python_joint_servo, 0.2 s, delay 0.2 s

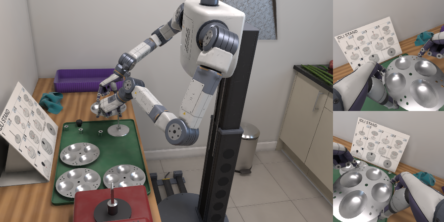R joints 16 60 -51 118 25 -42 68, 452 -204 157, 0 35 -94, 100 1 1, 61, tips 11 -5 125, 13 98 126, 6 45 63, -10 43 56, -22 42 50. L joints 21 15 -59 108 0 -72 72, 452 -59 157, 1 -35 -94, -100 -1 -1, 61, tips 11 5 125, 13 -98 126, 6 -45 63, -10 -43 56, -22 -42 50. Torso joints 878. Base. Camera 466 1201 862, -20 -86 -48, -98 19 6
right.servo_j([0.281, 1.053, -0.883, 2.057, 0.441, -0.737, 1.193])
right.gripper.move(0.061)
right.move_thumb(0.011, -0.005, 0.125)
right.move_index(0.013, 0.098, 0.126)
right.move_middle(0.006, 0.045, 0.063)
right.move_ring(-0.010, 0.043, 0.056)
right.move_little(-0.022, 0.042, 0.050)
left.servo_j([0.359, 0.270, -1.026, 1.885, -0.002, -1.253, 1.258])
left.gripper.move(0.061)
left.move_thumb(0.011, 0.005, 0.125)
left.move_index(0.013, -0.098, 0.126)
left.move_middle(0.006, -0.045, 0.063)
left.move_ring(-0.010, -0.043, 0.056)
left.move_little(-0.022, -0.042, 0.050)
torso.move(0.878)
base.move(0.000, 0.000, 0.000)

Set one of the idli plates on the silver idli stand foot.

right.servo_j([0.131, 1.172, -0.845, 2.135, 0.344, -0.637, 1.292])
right.gripper.move(0.046)
right.move_thumb(0.015, 0.002, 0.126)
right.move_index(0.015, 0.091, 0.127)
left.servo_j([0.292, 0.222, -1.094, 1.921, -0.116, -1.300, 1.311])
left.gripper.move(0.046)
left.move_thumb(0.016, -0.002, 0.126)
left.move_index(0.015, -0.093, 0.127)
